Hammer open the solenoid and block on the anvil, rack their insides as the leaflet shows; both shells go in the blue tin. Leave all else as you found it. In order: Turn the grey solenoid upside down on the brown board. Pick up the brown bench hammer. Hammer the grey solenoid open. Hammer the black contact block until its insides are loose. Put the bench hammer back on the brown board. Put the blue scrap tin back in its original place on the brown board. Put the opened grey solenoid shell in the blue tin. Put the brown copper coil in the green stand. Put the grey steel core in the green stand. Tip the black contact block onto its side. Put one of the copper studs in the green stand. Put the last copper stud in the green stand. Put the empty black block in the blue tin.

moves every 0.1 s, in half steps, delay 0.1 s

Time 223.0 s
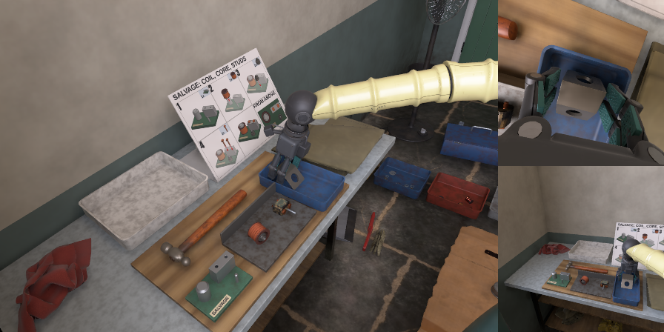C539 R512667451480597515561500580072e640592421

hold
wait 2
R498474499
R499446497
R496418489
R491406476500502500500
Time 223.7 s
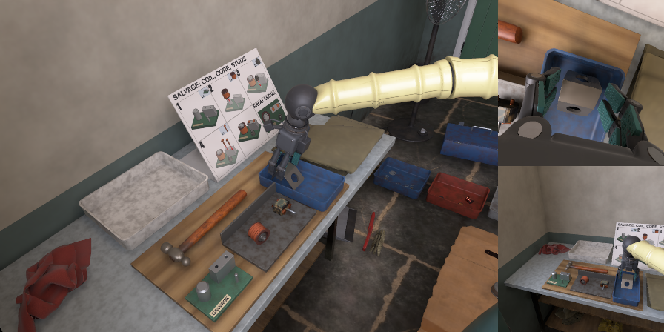C539 R512664451480597515561500579072e641589421

R477432439499508497500
R466470401497510497500
R459492383497512497500e457476498
R458496380495512496500e450480499
R458498380495512496500
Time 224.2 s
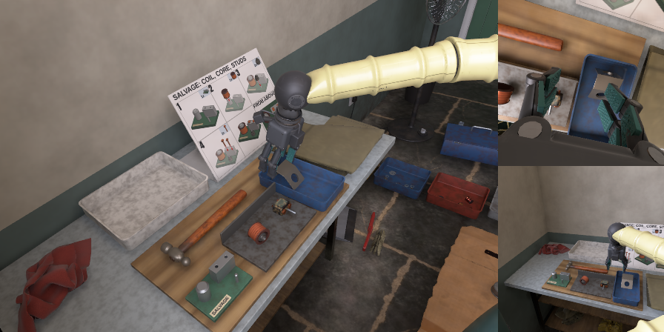C539 R505647431483597515566500575072e635578419

R458498380497512497500
R460500385496510498500
R464500394495510498500
R473500418496508498500
R479498444498506499500
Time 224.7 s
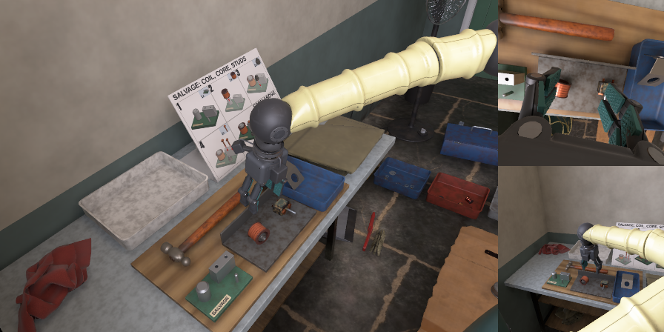C539 R495647403487598514574500568072e618571417

R489500471
R497500492498500499500
hold
hold
R504516495507500508500
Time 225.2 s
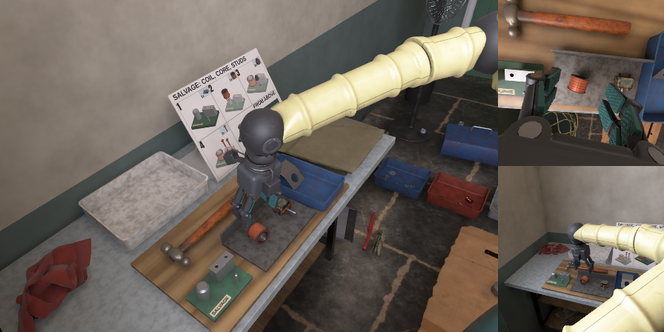C539 R492647392488598514576500565072e613569416

R509534491519502517500e516506503
R513548486529502524500e517512506
R514556484533502528500
R511558485525500522500
R507552490516500514500
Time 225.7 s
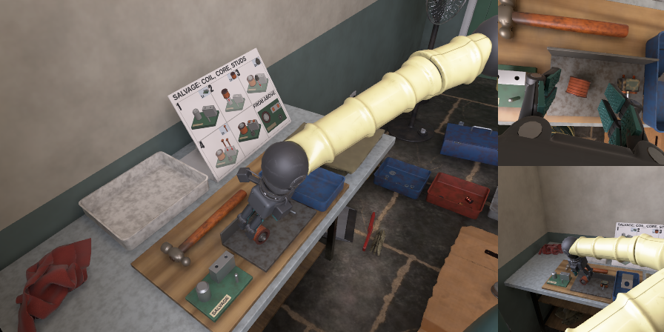C539 R494657390473591532577500564072e616571417

R502542496
R501534498
R500518500
R500504500
hold
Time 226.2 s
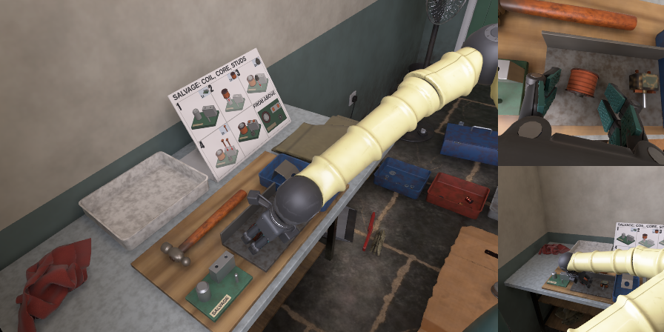C539 R495667389468587539577500564072e614576419

hold
R500500500500500500460
R500500500500500500460
R500500500500500500460
R500500500500500500460
R500500500500500500490
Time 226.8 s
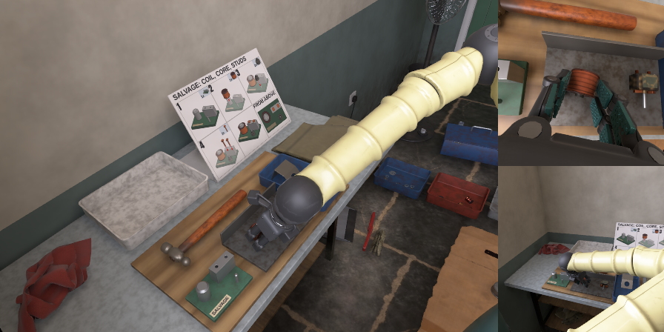C539 R495667389468587539577500564045e614576419

R500500500500500500490
R500500500500500500490
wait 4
R511494485491500491500
R523490473480500482500e508490497
R520488476468500473500e503498499
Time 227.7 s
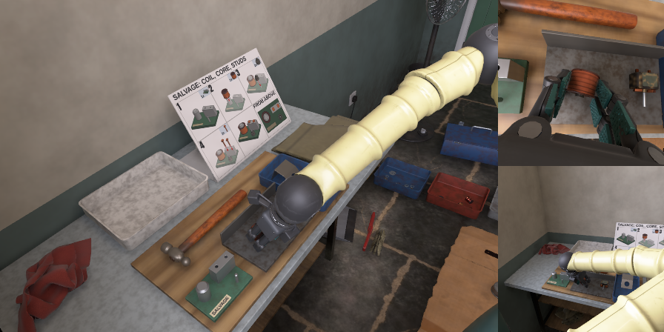C539 R496667388470588536577500564045e614575418

R510488487457500463500e488506501
R497490501451500458500e472520505
R488492512451500458500e455536506
R484494517450500460500
R484498517452500461500
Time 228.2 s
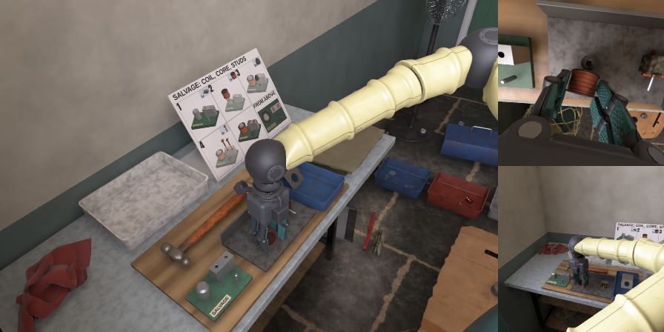C539 R498664386502600499577500564045e610579419

R485500513462500468500
R489500510473500477500
R495500506486500487500
R499500502
hold
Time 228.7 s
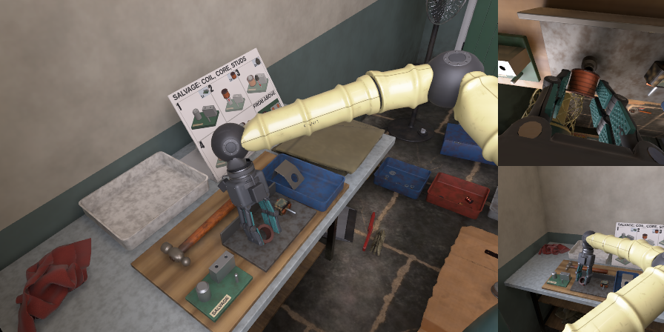C539 R495663389526591468577500564045e598588420

hold
R502476496498502499500
R504456495496508498500
R504454495487528494500
R503464497475548491500
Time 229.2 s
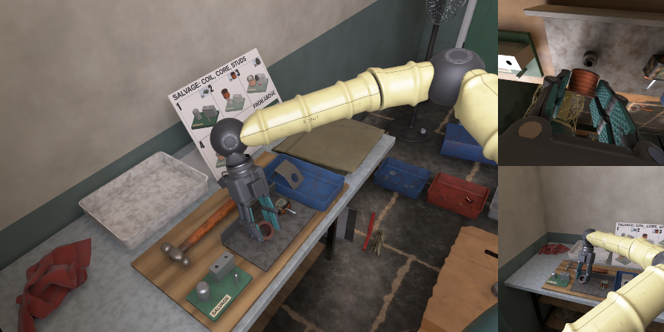C539 R495659389526590466579500562045e599586419

R502474501469558490500
R500480500469562490500
R493484492469562490500
R478488481470562493500
R453498454472560498500e530528507
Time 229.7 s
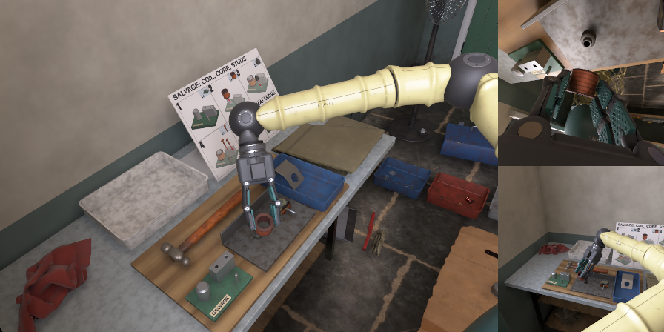C539 R495652388510578438598503520045e610592422

R428504426474556504500e515526505
R414506413477554507500e502540505
R414506413481554509500e499562506
R420506420481552507500e496552505
R428506426481546507500e487520501
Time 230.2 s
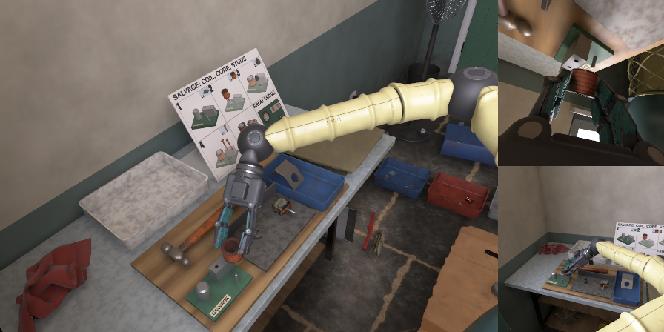C539 R476652369469560426593502463045e613602424

R442504439486536507500
R460502458491526505500
R480500480494514504500
hold
hold
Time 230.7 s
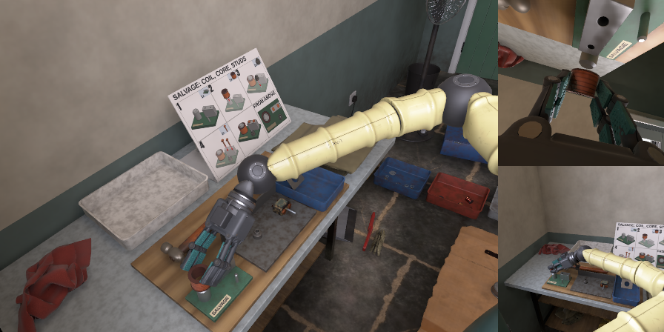C539 R463653355446551432578500438045e609604423

hold
R500512500
R499526502
R499532502
R500532500
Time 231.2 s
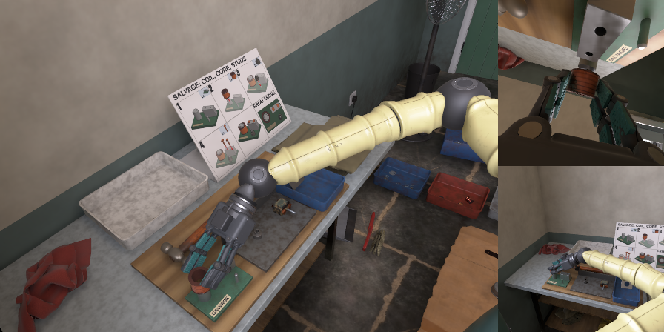C539 R463656355446550432578500438045e609606424

R501532498
R500530500
R500530500
R500526500
R500516500
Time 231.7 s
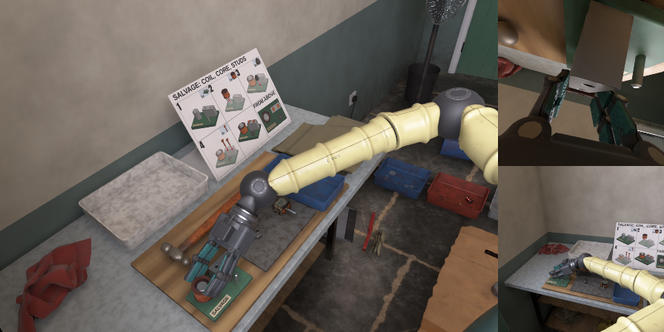C539 R463664356446550432578500438045e608612424

hold
hold
R501502498501502498515
R501500498501502498510e500484500
R500498500500500500500e500492500
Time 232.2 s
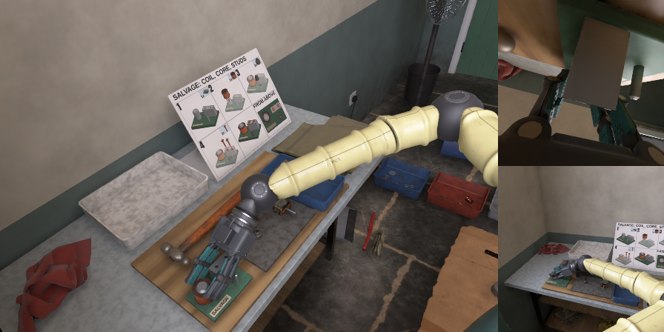C539 R463667356446550433578500437045e608613424

hold
R500500500
hold
hold
hold
R500476500
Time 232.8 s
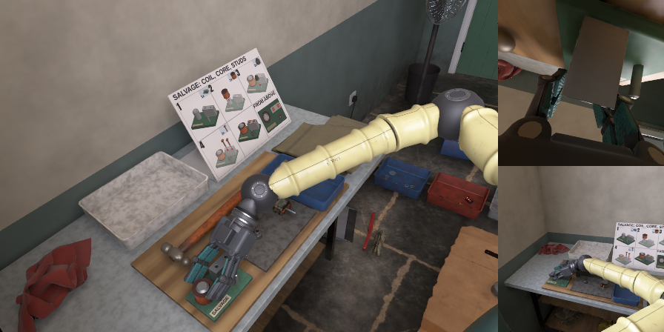C539 R463667356446550433578500437055e608612424

R500450500
R503430503504496500500
R508426510511488500500e503444497
R521452527525470503500e495450496
R531484543538452504500e485466495
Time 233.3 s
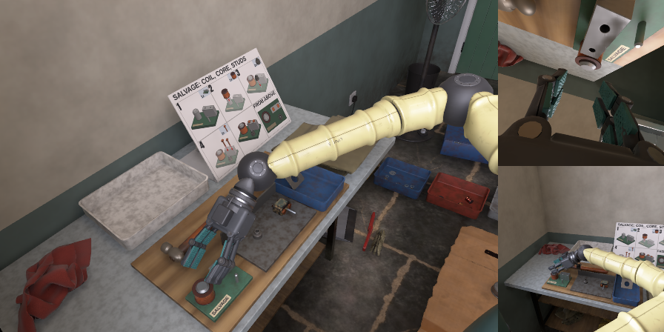C539 R464652358450554433582504443055e609603423

R537500550542444504500e476470494
R536502551544442505500e477460492
R539504550546442505500
R538504552547444503500
R537504554549444504500
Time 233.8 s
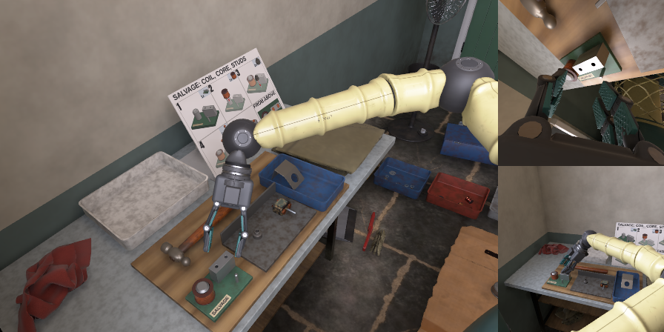C539 R474651370477576440597521490055e605593422

R538502552549444504500
R538502552549442504500
R537502554547442503500
R537502554547444503500
R534502551545448503500
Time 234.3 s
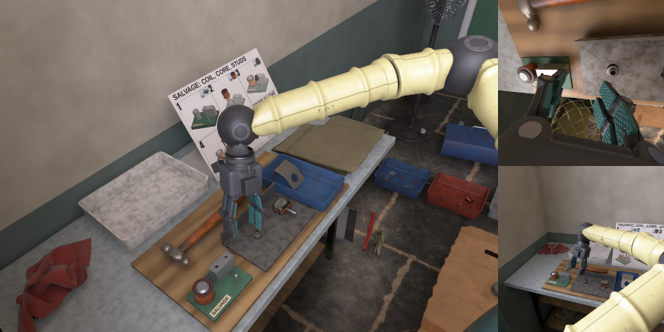C539 R485652386498597476582516555055e604581419

R528500541537456501500
R520500529528468502500
R510502516515484500500
hold
hold
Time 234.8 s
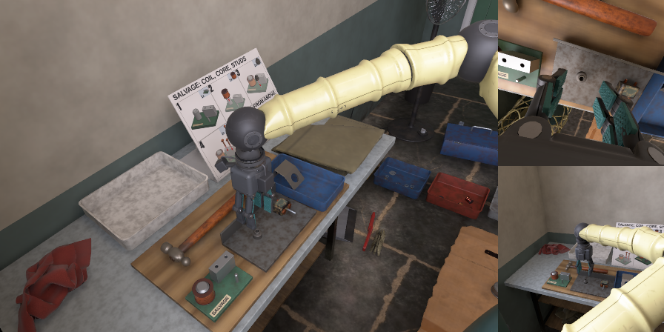C539 R491652394500600500562500578055e607573417

R498500499500500500500
R500504500500500500483
R502524501
R502546501
R502562501
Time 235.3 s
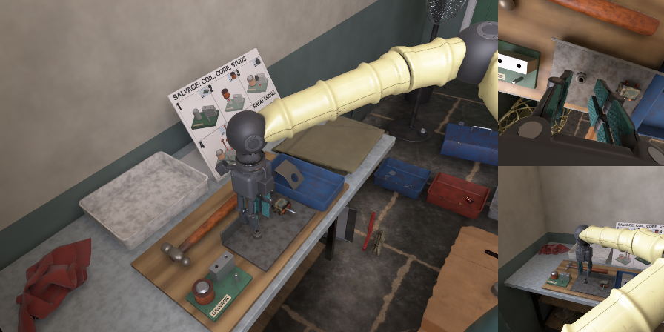C539 R491655394500600500563500578038e607574417

R504566502
R503556499
R501538498
R501518498
R500504500
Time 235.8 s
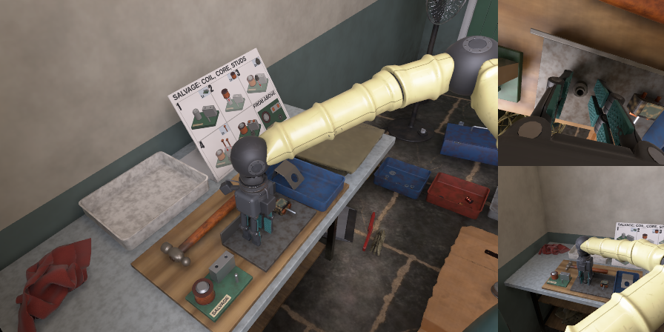C539 R491669394500600500563500578038e605581419

R500500500
hold
R498500499500500500462
hold
hold
hold
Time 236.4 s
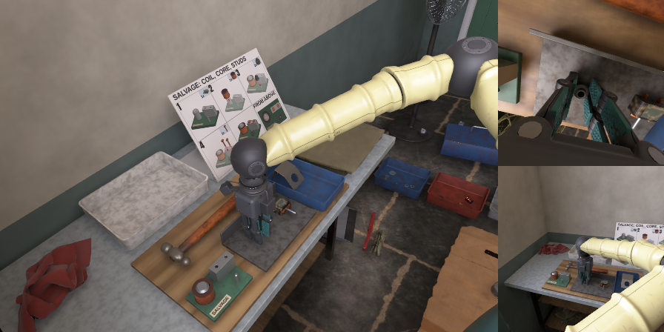C539 R491670394500600500563500578021e605582419

hold
hold
R500476500
R500452496
R491440472
R479444444
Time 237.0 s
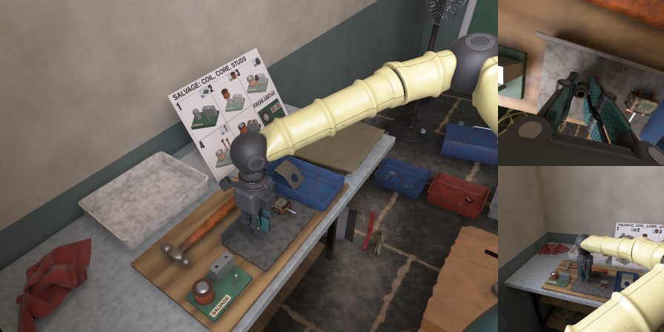C539 R491666394500600500563500578020e606579419

R465466416
R458490398
R461502397
R465504407
R477512439
